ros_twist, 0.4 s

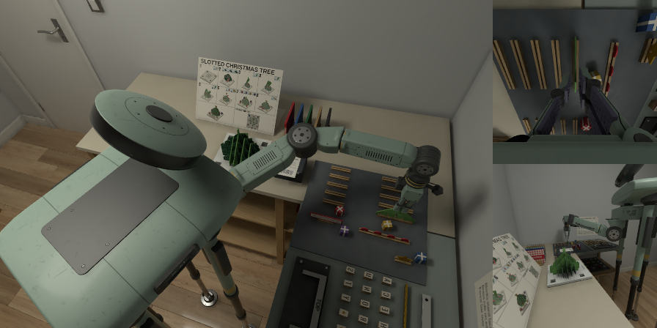R 661 -480 99, 0 1 -100, -95 -32 0, 14. Base. Camera -85 -498 1097, 45 45 -77, 63 -77 -9

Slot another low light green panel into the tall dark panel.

twist: {linear: {x: -0.002, y: 0.001, z: -0.005}, angular: {x: -0.01, y: 0.01, z: 0.01}}
gripper: {position: 0.014}
cmd_vel: {linear: {x: 0.000, y: 0.000}, angular: {z: 0.000}}
